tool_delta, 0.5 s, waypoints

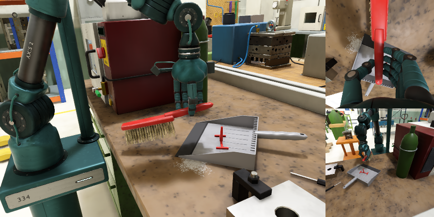R 67 247 635, 0 100 0, -3 1 100, 17, tips 0 -20 144, 35 16 146, 12 15 146, -12 14 146, -35 13 146. Camera 1244, -2 36 93, 100 6 0

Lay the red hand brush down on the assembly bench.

R545433509500501567485t500520492i500491497m500491497r500493497l500491497
